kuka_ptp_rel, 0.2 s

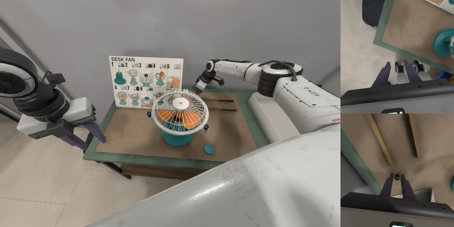R joints 77 40 -100 42 106 -59 143, 627 -398 28, 20 14 -97, -58 82 0, 27. L joints 111 42 -106 118 102 -81 -103, 387 156 221, 0 0 -100, 7 -100 0, 49. Torso joints 377. Base. Head -21 51. Camera 141 -27 580, 58 -22 -78, -36 -93 0

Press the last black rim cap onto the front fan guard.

R: GRIP(0.4)
